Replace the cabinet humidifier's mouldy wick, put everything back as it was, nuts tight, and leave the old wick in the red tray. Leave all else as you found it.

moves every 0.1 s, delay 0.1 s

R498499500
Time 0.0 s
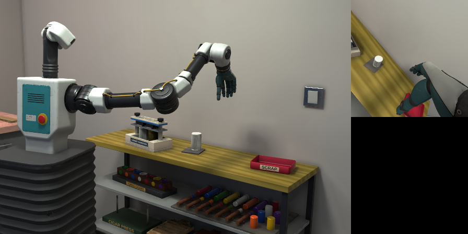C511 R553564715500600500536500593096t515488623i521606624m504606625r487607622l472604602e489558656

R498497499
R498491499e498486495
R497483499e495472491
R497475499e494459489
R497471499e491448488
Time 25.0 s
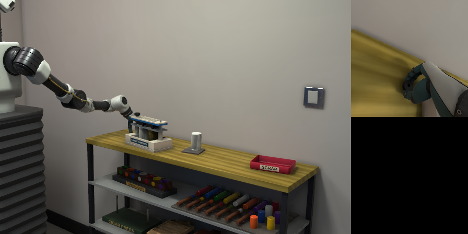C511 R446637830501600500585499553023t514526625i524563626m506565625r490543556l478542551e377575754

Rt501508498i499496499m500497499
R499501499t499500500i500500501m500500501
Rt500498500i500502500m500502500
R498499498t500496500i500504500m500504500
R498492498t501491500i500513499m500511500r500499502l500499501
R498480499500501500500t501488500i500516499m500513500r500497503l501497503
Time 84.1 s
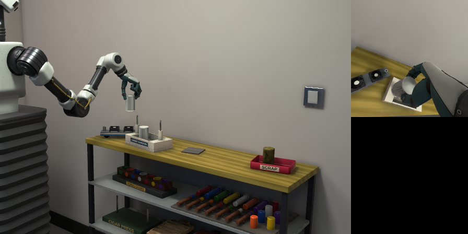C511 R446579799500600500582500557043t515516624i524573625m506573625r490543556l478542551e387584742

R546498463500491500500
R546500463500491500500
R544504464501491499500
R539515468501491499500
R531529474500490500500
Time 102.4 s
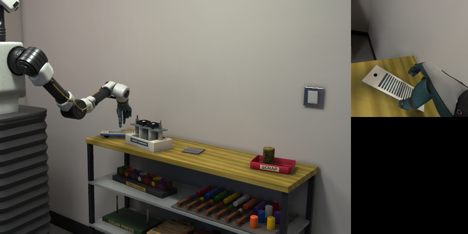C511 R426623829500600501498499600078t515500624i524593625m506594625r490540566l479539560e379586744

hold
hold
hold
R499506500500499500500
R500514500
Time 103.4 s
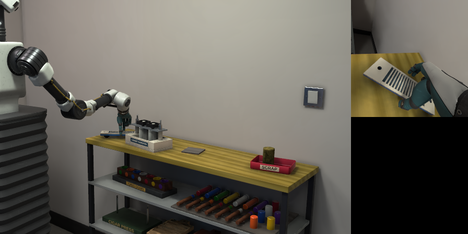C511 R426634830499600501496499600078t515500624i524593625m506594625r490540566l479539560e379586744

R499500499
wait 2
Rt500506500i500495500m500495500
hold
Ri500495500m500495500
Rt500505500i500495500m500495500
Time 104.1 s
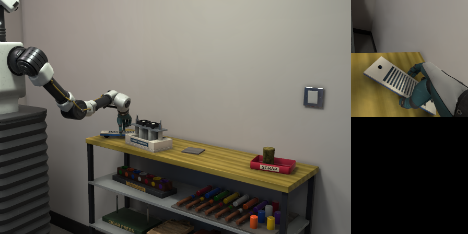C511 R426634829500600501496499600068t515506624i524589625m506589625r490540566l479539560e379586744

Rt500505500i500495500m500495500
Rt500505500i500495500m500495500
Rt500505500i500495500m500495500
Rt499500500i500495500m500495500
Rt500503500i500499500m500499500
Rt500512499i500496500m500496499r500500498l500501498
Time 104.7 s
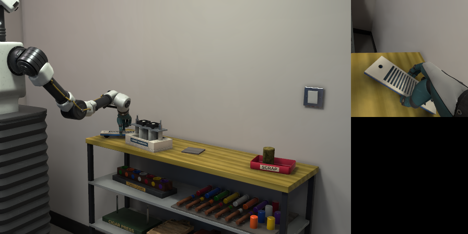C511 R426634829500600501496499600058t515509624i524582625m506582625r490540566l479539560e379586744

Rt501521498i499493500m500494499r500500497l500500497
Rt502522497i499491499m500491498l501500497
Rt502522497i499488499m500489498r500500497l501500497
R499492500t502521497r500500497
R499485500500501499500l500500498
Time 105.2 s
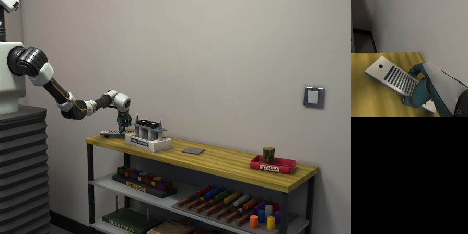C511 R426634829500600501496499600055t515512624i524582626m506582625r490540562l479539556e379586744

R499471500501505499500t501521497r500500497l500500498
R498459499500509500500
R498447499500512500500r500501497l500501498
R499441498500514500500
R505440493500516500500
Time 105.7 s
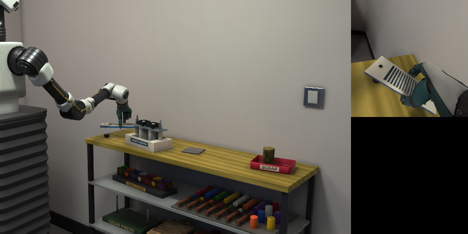C511 R426617829500600501509499600055t515512624i524582626m506582625r490540558l479540553e377586745

R512444485500517500500r500501498l500501498
R523454474500518500500
R531465465500518500500
R537478458499517500500r499502499l500501500
R538485456499515500500
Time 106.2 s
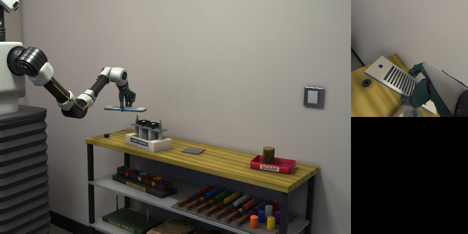C511 R436596819501600502537498593055t515512624i524582626m506582625r490541556l478541551e383585742

R539489455499515500500
R539490455500515500500
R538490455500514500500
R538491456500512500500
R535494460500512500500
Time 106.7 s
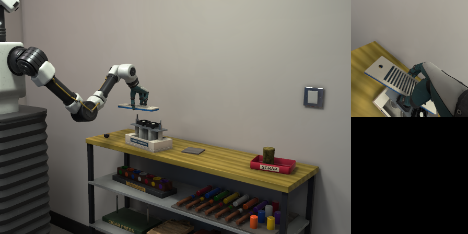C511 R455591797501600501558499581055t515512624i524582626m506582625r490543556l478542551e398586726

R530499465500512500500
R520506476500512500500
R510511487500510500500
R502515496499507500500
R499513500499504499500
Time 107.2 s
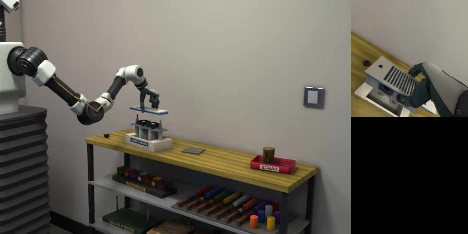C511 R467594785500600501572499569055t515512624i524582626m506582625r490543556l478542551e403587716

R498508500
R498502499500501500500
hold
hold
hold
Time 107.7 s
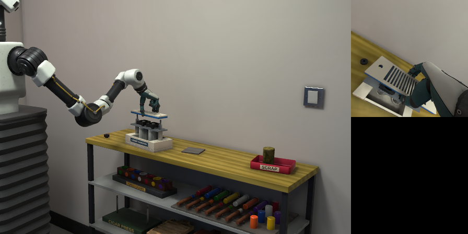C511 R467598785500600500574500567055t515512624i524582626m506582625r490543556l478542551e402588716

R498500499
R498503499501500500500
R498506499
R498507499
hold
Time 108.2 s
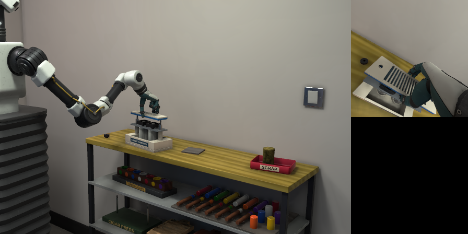C511 R466600785500600501574499567055t515512624i524582626m506582625r490543556l478542551e401589715

hold
R499498500
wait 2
R498501500
R498505500
R498509499
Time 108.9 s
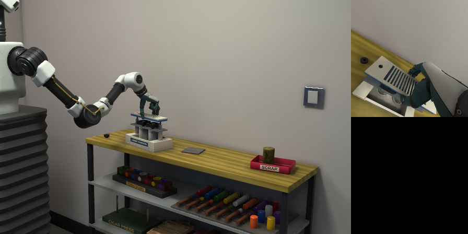C511 R466602785500600501574499567055t515512624i524582626m506582625r490543556l478542551e400589715

R499508499
hold
R499501500
hold
hold
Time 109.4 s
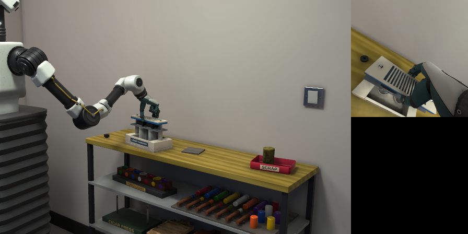C511 R467605785500600501574499567055t515512624i524582626m506582625r490543556l478542551e400590714

hold
R497500499
R496502498500499500500
R498502499
R500500499
R500499501
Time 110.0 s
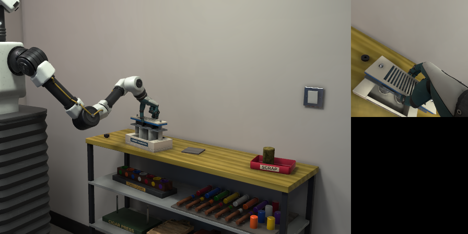C511 R466606784500600501574499568055t515512624i524582626m506582625r490543556l478542551e400590713

hold
R498498502
R497498501
R497498500
R498498499
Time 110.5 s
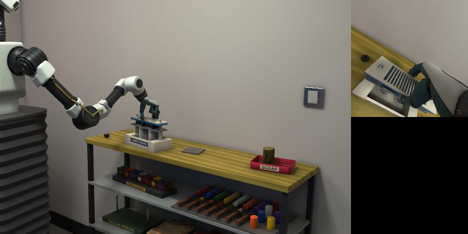C511 R466606785500600501574499567055t515512624i524582626m506582625r490543556l478542551e399590714

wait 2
R499499499t501511499i500494499m500494499
R499500499t501500500i500499500m500499500
Rt500498500i500502500m500502500
R498497499t500496500i500504500m500504500
R498490500t500494500i500507500m500507500r500499502l500499501
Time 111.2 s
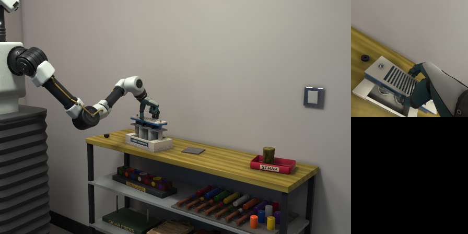C511 R466606785500600501574499568060t515509624i524584625m506584625r490543556l478542551e400590713

R499481500i500506500r501497503l501498505
R499468500500495499500t500497500i500502500m500503500r500499505l500499503
R498461499500489499500r500499503l501499505
R497463500500485500500r500501505l501499504
R495473501500484500500r500499505
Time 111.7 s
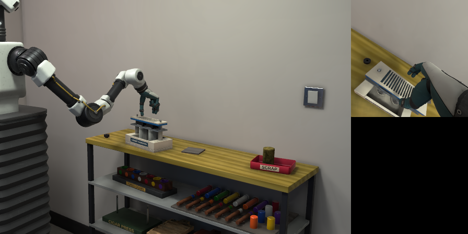C511 R466594785501600501566499575070t515504624i524589625m506589625r490541561l478540557e405586714

R491483506500482500500m500499500l500499502
R485490510500479500500r500500502l500500501
R476499516500478500500r500500501l500500501
R469506521500478500500r500500501
R461514527500478500500
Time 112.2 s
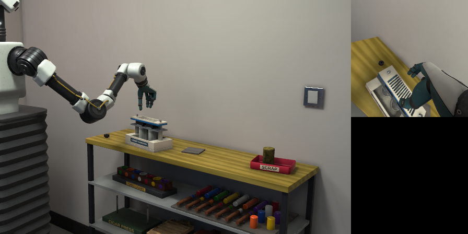C511 R458591790500600501537499593069t515504624i524589625m506589625r490540566l478539559e406584717

R457519530500479500500
R453525532500481500500
R453527533500483500500
R453529533500484500500
R453529532500486500500
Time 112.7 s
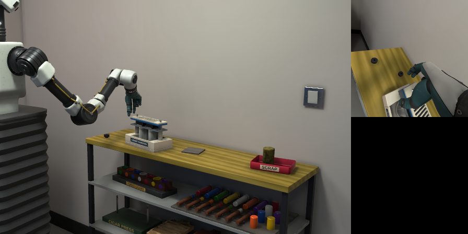C511 R437603806500600501506499600069t515504624i524589625m506589625r490540566l478539559e391590728

R454530531500486500500
R454530531500486500500
R455530531500484500500
R455530531500482500500
R460527528500480499500
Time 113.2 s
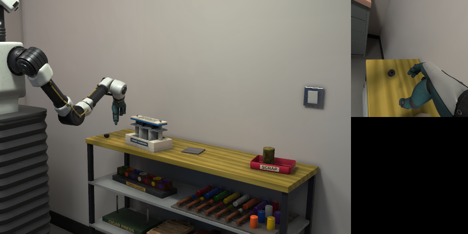C511 R416618821500600500480500598069t515504624i524589625m506589625r490540566l478539559e375592739

R466524524500479499500
R476517516501479500500
R485513510501480500500
R492511504500485500500
R497511501500492500500
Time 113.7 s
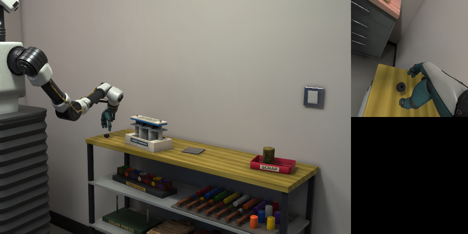C511 R405628829500600500450500586069t515504624i524589625m506589625r490540566l478539559e373587746

R498507499
hold
hold
hold
R499502500t500506500i500495500m500495500
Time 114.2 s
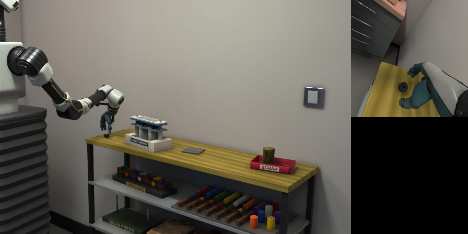C511 R405630828500600500448500585069t515504624i524589625m506589625r490540566l478539559e373587746

R499507500
R499509500i500495500m500495500
R499509500t500505500i500495500m500495500
R499508500t500505500i500495500m500495500
R499507500i500495500m500495500
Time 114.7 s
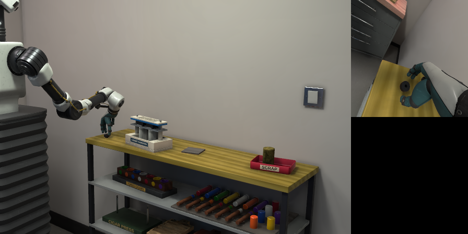C511 R405635829500600500448500585053t515512624i524581625m506581625r490540566l478539559e374587746

R499506500t500504500i500495500m500495500
R498504500t500504500i500495500m500495500
R498502499t500504500i500495500m500495500
Rt500504500i500495500m500495500
Rt500504500i500495500m500495500
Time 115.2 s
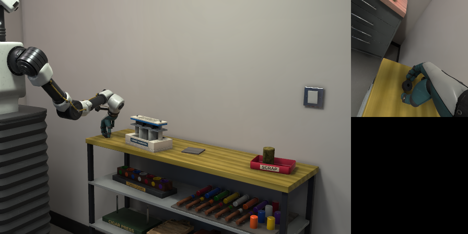C511 R405637829500600500448500585040t515518624i524573625m506573625r490540566l478539559e374587746

R499498500t500504500i500495500m500495500
Rt500504500i500495500m500495500
Rt500504500i500495500m500495500
Rt500504500i500495500m500495500
Rt500504500i500495500m500495500
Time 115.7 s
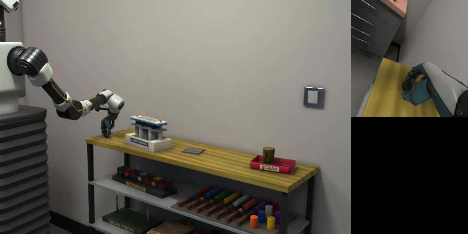C511 R405637829500600500448500585027t516523624i524566626m506565626r490540566l478539559e374587746

Rt499500500i500494500m500494500
Rt500503499i500498499m500498499
Rt500510498i499497499m500497498r500500498l501500499
R499498499t501517496i499496498m500496497r500500497l501500497
R499493499t501516496i499494498m500495497
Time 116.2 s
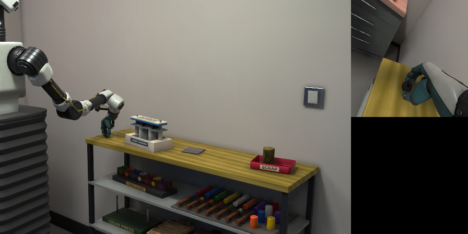C511 R405637829500600500448500585024t515525624i524563626m506564625r490540564l479539558e374587746

R499487499500501500500t502515497i499492498m500493498r500500497l501500497
R501482498500504500500m500492497r500500497l501500497
R505480496500507500500
R515475490500509500500r500500497l500500498
R525469485500509500500l500500498
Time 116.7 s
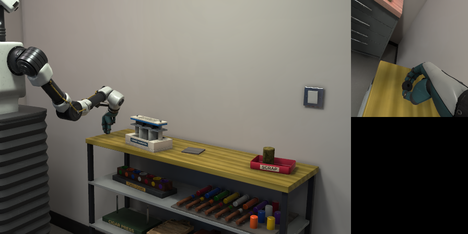C511 R407629827500600500454500589023t515525624i524563626m506563625r490540560l479539554e374588744

R533464480500510500500
R536462478500510500500t501515496r500501498l500501498
R537461477500511500500
R537461477500512500500
R537461477499513500500r499501499l500501499
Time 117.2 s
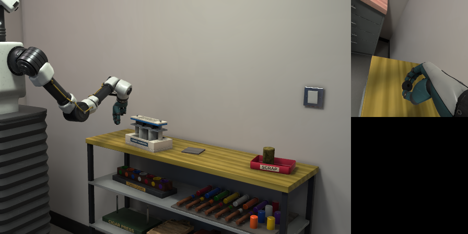C511 R425612817500600501471499596023t515525624i524563626m506563625r490541557l479540552e386588738

R537461477499512500500
R538461477500512500500
R537462477500511500500t502515496r500501499l500501500
R535467478500511500500
R531473481500511500500
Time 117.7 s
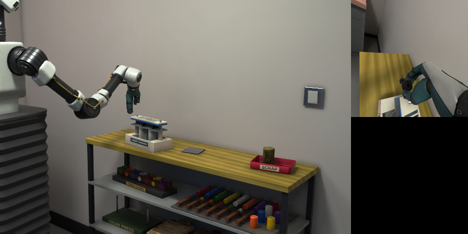C511 R444595806500600500490500600023t516525624i524563626m506563625r490542556l478542551e400581731

R522487486500511500500
R512500492500510500500
R504510497500507499500
R500513499500505499500
R498510500
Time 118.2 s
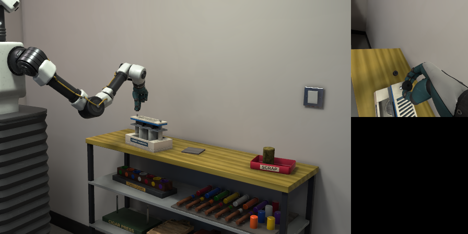C511 R450595803500600500505500600023t516525624i524563626m506563625r490542556l478542551e402582727

hold
hold
hold
R499499500
R499501501
R499504501
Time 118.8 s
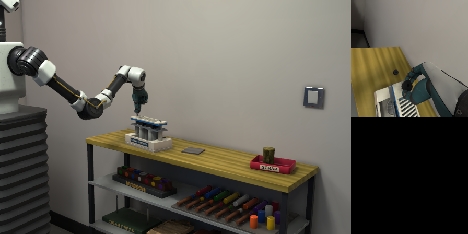C511 R451597803500600500505500600023t516525624i524563626m506563625r490542556l478542551e401582727

R499506500
hold
hold
R499498500500500500500
hold
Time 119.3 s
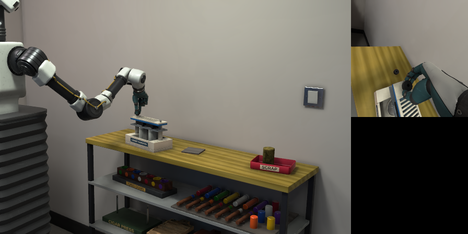C511 R451599803500600500505500600023t516525624i524563626m506563625r490542556l478542551e401583727

hold
R498499499
R498500499500504500500
R498501500500522500500
R499500500500544500500
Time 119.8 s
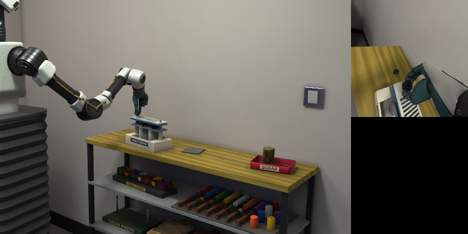C511 R451600803500600500515500599023t516525624i524563626m506563625r490542556l478542551e399584727

R499499500500558500500
R499498500500562500500m499494498r500501499
R498499500499562500500
R498498500499558499500
R498498500499538499500
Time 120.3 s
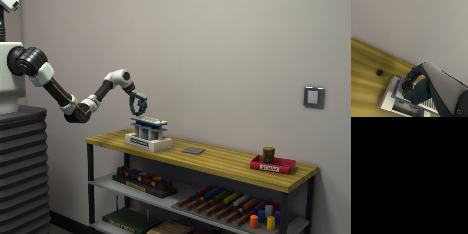C511 R451600803499600500590500543023t515525624i524563626m506563625r490543556l478542551e382588739

R498498500500517499500
R499498500500504500500
hold
hold
R498499500t501508499i499496499m500496499
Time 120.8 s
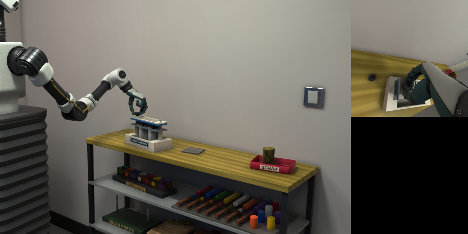C511 R451600803500600500596500529024t514524624i524563626m506564626r490543556l478542551e380587742

R498500500t499500500i500499500m500499500
R498499500t500498500i500502500m500502500
Rt500496500i500504500m500504500
R498498499t501491500i500514500m500512500r500499502l500499501
R497497495t501492500m500512500r500497503l500500503
R498497478500496500500t501497500i500508500m501507500r500498506l500499504
R496498462500493500500t500501500r500499504l501497504
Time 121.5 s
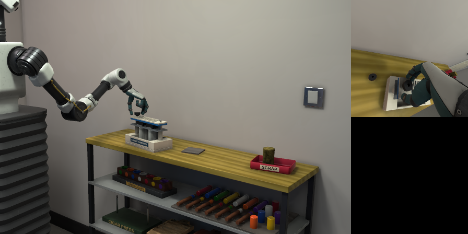C511 R450600801500600500595500531045t515516624i524577626m506576626r490540559l478541554e381589739

R485499461500491500500i500499500l501498505
R471498473500490500500r500500502
R461498498500490500500r500500502
R462498519500490500500r500500502l500500502
R476499535499490500500r500500502
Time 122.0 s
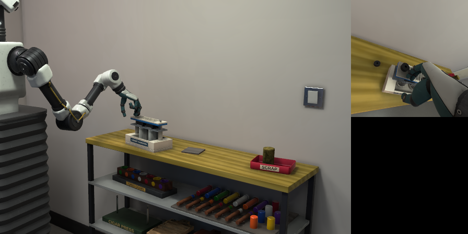C511 R438600792500600501589500545043t515518624i524576626m507576626r490540563l478539559e373597732

R496499538499490500500r500500502
R515499528500491500500r500500502
R526500515500490500500
R531500499500490500500m500504501
R530499486500490500500m499505501
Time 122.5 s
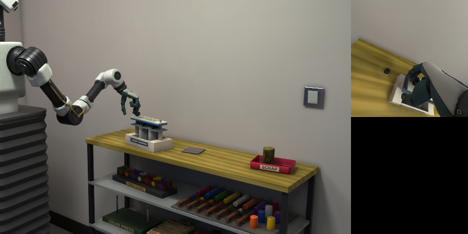C511 R443600805500600500580500560042t515518624i524576626m508573625r490540566l478539560e379591738

R526499472500491500500m498505501
R514499467500491500500
R499499469500491500500i499499499m499499499
R486499476500491500500i498494499m500498499
R475499488500490500500i499491499
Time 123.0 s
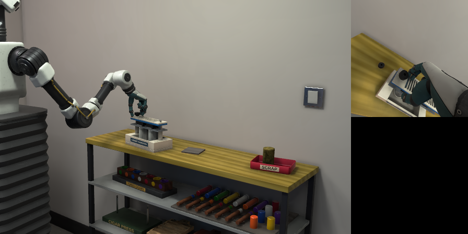C511 R449600792500600500570500571047t515518624i523582626m506577625r490540566l478539560e389594723

R470498502500489500500i501490499
R472498516500489500500i501494499m500499500
R482499524500490500500i501498500
R497502525500490501500i501502501m501502501
R512502522500489501500i501503501m501506502
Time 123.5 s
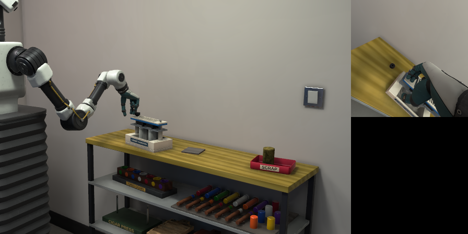C511 R439599798501600501557499582038t515518625i523572625m506569623r490540566l478539560e384595727

R525502511499490501500m501508503
R533501500499490500500i500502500m500510503
R535500484499491499500m499510503
R527501475500491500500
R511499471500491500500m499499500
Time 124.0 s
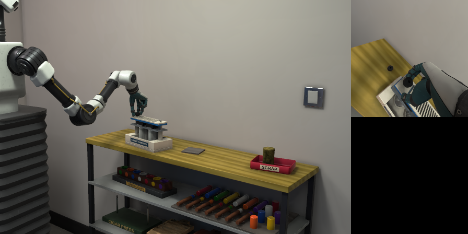C511 R452601798500600500542500591047t515518625i525581626m507580627r490540566l478539560e397589723

R495498472500491500500i499494500m499497499
R479498480500490500500i499491500m500496499
R470498491500490500500i500490499m500497499
R469499506500489500500i501495499
R476499517500490500500i501500500
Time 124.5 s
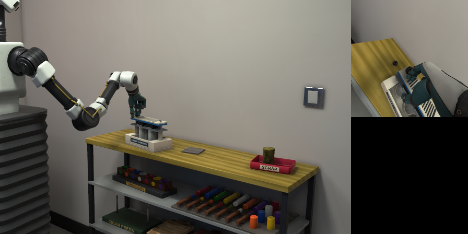C511 R446600790501600501528499596040t515518624i523572625m506573625r490540566l478539560e398592713

R489501524499489501500i501503500
R503502526499490501500m501506502
R518501524499490501500m501509502
R527501521500491500500i500501500m500512503
R526500513500495499500m499513503
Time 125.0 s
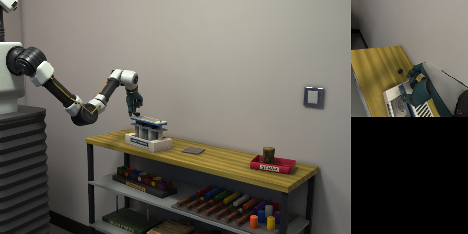C511 R446600801500600500511500599042t515518625i524575625m508575625r490540566l478539560e399586725

R514500505
Rm499498500
Rm500496499
Rm500496499
hold
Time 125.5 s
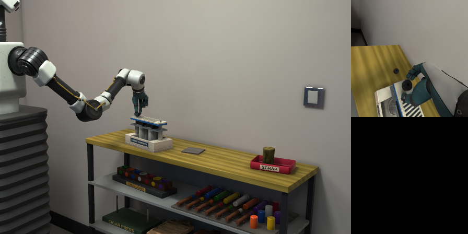C511 R450601802500600500509500600043t515518624i524575625m507576625r490540566l478539560e400584726

hold
R500500500
hold
hold
hold
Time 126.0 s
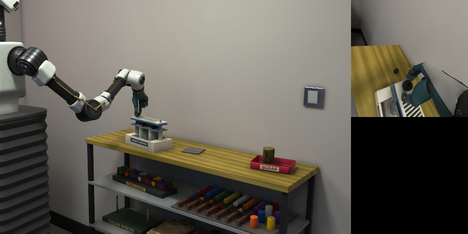C511 R450601802500600500509500600043t515518624i524575625m507576625r490540566l478539560e400584726

R498497500t500505500i500496500m500495500
R498496500
R498497500t500505500i500496500m500495500
R498499500t500505500i500496500m500495500
Rt500505500i500496500m500495500
Rt500505500i500496500m500495500
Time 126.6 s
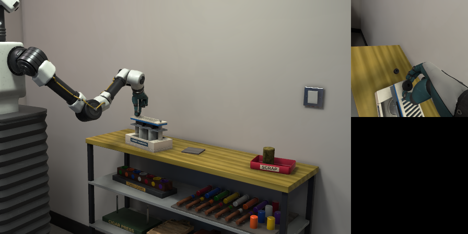C511 R450601803500600500509500600028t515525625i524569625m506568625r490540566l478539560e400584726

Rt500500499i500496500m500495500
Rt500499500i500496501m500499500
Ri500499501
R499498499500503500500t501508499i500499500m500497499l501500499
R499498499500522500500t501515497i499496498m500493498r500500497l501500497
R498499499500544500500
